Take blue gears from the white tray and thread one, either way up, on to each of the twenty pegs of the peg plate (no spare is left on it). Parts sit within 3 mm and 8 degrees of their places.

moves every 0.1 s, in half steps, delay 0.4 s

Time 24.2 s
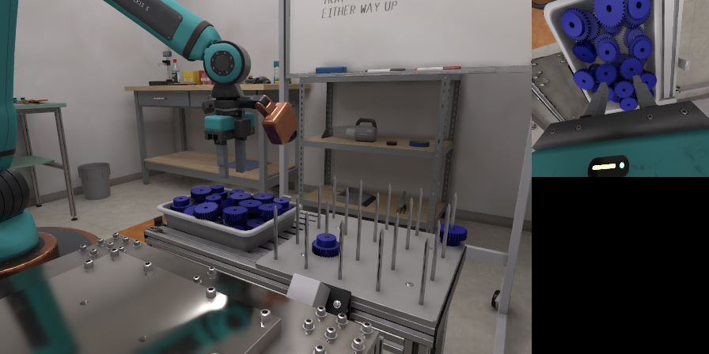C515 R480551443500600502559498581045

hold
hold
hold
hold
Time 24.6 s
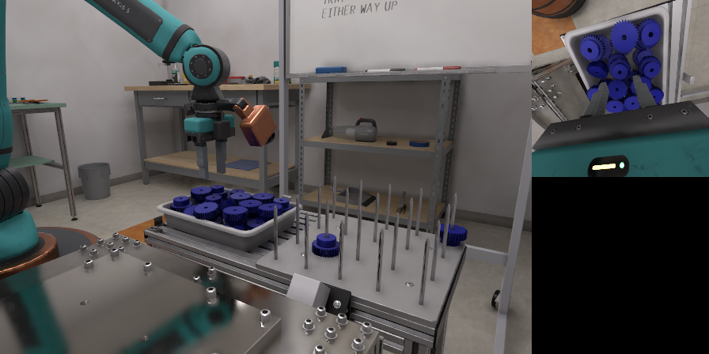C515 R471552446500600503559498581045

R498526501
R498552501
R498568501
R500566500
R498552501
R498540501
R498524501
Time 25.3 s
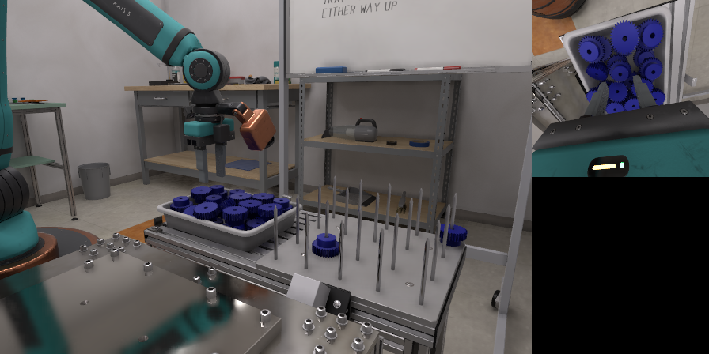C515 R471555446499600503559498581045

hold
hold
R497498500500500500482
hold
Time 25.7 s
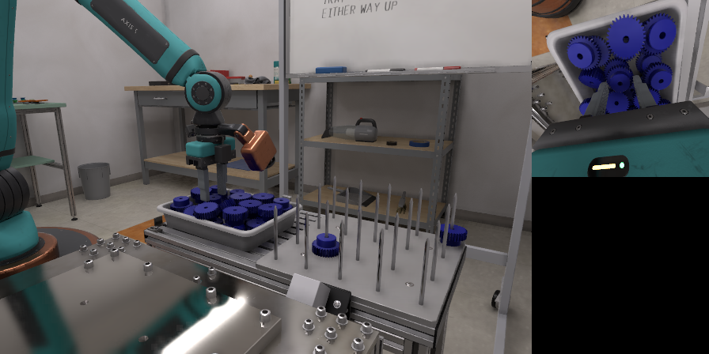C515 R471565446499600503559498581045

hold
hold
R500496500
R500480500
